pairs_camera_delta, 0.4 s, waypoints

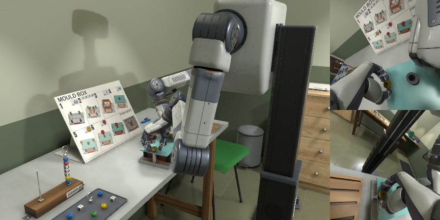R 26 109 1311, -1 96 30, 57 25 -78, 29, tips 15 25 124, 23 68 126, 7 69 125, -10 40 66, -22 39 60. L -42 150 1176, -1 96 30, 99 5 -14, 28, tips 15 -25 124, 23 -68 125, 6 -69 125, -10 -41 66, -22 -39 60. Base. Camera 574, 1 -95 -30

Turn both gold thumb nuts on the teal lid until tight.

R: position x=+0 y=+0 z=+1 rotation rx=+0.1 ry=+0.7 rz=+0.3 grip=-7 thumb thumb_x=+0 thumb_y=+5 thumb_z=+0 index index_x=+0 index_y=-6 index_z=+0 middle middle_x=+0 middle_y=-5 middle_z=+0 ring ring_x=+0 ring_y=+0 ring_z=+0 little little_x=+0 little_y=+0 little_z=+0 | L: position x=+1 y=+1 z=+0 rotation rx=+0.1 ry=+0.9 rz=+0.2 grip=-5 thumb thumb_x=+0 thumb_y=-4 thumb_z=+0 index index_x=+0 index_y=+4 index_z=+0 middle middle_x=+0 middle_y=+4 middle_z=+0 ring ring_x=+0 ring_y=+0 ring_z=+0 little little_x=+0 little_y=+0 little_z=+0 | base forward=+0 left=+0 turn_left=+0.0
